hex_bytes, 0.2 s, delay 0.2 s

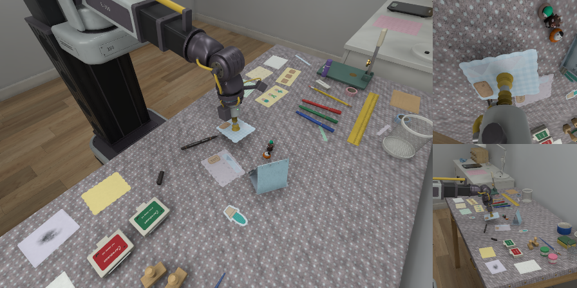R 56 447 444, 17 98 -14, 59 -22 -78, 0. Camera 490, 0 76 65, 100 0 0

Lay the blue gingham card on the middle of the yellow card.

6478057677847EB9C1FFF
